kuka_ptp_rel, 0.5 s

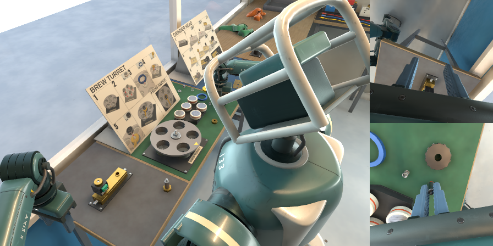R joints 77 76 -85 89 -93 83 -102, 436 -474 31, -1 0 -100, -90 -43 1, 10. L joints 111 72 -98 114 -79 98 -27, 391 332 177, 1 0 -100, 94 34 1, 48. Torso joints 354. Base. Camera -30 390 761, 46 -60 -66, -79 -61 0

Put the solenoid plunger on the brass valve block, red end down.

R: PTP_REL {A1 7.59, A2 0.28, A3 5.84, A4 0.62, A5 1.75, A6 13.21, A7 0.12}
R: GRIP(8.4)
